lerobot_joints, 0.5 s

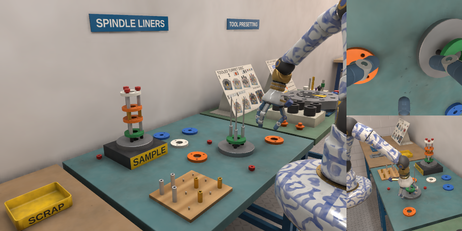R joints 70 31 37 108 -2 48 -70, 427 -224 920, 14 25 -96, 80 54 26, 74, tips 0 -45 146, 39 22 147, -39 22 147. Torso joints 519. Base. Camera -78 755 1289, 71 -64 -29, -68 -73 -4
{"j1.pos": 69.7, "j2.pos": 31.3, "j3.pos": 36.6, "j4.pos": 108.4, "j5.pos": -2.1, "j6.pos": 47.7, "j7.pos": -70.4, "grip.pos": 52, "thumb_x.pos": 0.0, "thumb_y.pos": -44.9, "thumb_z.pos": 146.5, "index_x.pos": 39.1, "index_y.pos": 22.3, "index_z.pos": 146.8, "middle_x.pos": -38.5, "middle_y.pos": 22.0, "middle_z.pos": 146.7, "t1.pos": 519.3, "forward.pos": 0.0, "left.pos": 0.0, "turn_left.pos": 0.0}

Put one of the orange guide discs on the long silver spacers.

{"j1.pos": 60.2, "j2.pos": 32.0, "j3.pos": 23.6, "j4.pos": 107.6, "j5.pos": -9.1, "j6.pos": 44.2, "j7.pos": -49.2, "grip.pos": 52, "thumb_x.pos": 0.0, "thumb_y.pos": -45.0, "thumb_z.pos": 146.4, "index_x.pos": 39.4, "index_y.pos": 22.6, "index_z.pos": 146.9, "middle_x.pos": -39.1, "middle_y.pos": 22.4, "middle_z.pos": 146.7, "t1.pos": 519.3, "forward.pos": 0.0, "left.pos": -0.1, "turn_left.pos": 0.0}
